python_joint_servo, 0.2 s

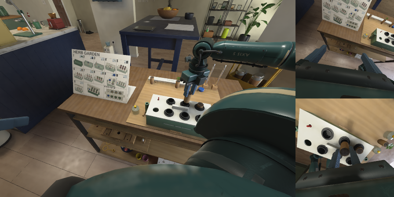R joints 41 101 -44 119 -84 85 32, 315 -446 183, -1 -1 -100, -19 -98 1, 29. L joints 119 68 -102 131 -88 51 -158, 429 149 319, 50 -51 -70, -71 -71 1, 110. Torso joints 381. Base. Head -35 44. Camera 97 -47 534, 59 -42 -69, -58 -82 0
right.servo_j([0.713, 1.763, -0.760, 2.081, -1.464, 1.475, 0.567])
right.gripper.move(0.029)
left.servo_j([2.069, 1.190, -1.777, 2.283, -1.529, 0.897, -2.754])
left.gripper.move(0.110)
torso.move(0.381)
base.move(0.000, 0.000, 0.000)
head.move(-0.613, 0.760)

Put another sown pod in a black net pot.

right.servo_j([0.702, 1.752, -0.772, 2.078, -1.482, 1.459, 0.563])
right.gripper.move(0.024)
